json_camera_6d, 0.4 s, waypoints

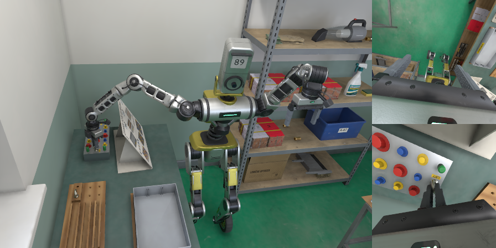R -512 121 1583, -7 83 55, 72 42 -55, 8. L 465 -9 1136, -7 83 56, -97 6 -21, 110. Base. Camera 1109, 7 -83 -56
{"right": {"position": [-0.512, 0.121, 1.583], "rotation": [0.687, -0.361, 0.631, 0.723, 0.422, -0.546], "gripper": 0.008}, "left": {"position": [0.465, -0.009, 1.136], "rotation": [0.212, 0.556, -0.804, -0.975, 0.063, -0.214], "gripper": 0.110}, "base": [0.000, 0.000, 0.000]}

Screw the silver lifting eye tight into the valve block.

{"right": {"position": [-0.511, 0.121, 1.584], "rotation": [0.687, -0.365, 0.628, 0.723, 0.428, -0.542], "gripper": 0.044}, "left": {"position": [0.465, -0.009, 1.136], "rotation": [0.212, 0.556, -0.804, -0.975, 0.063, -0.214], "gripper": 0.110}, "base": [0.000, 0.000, 0.000]}
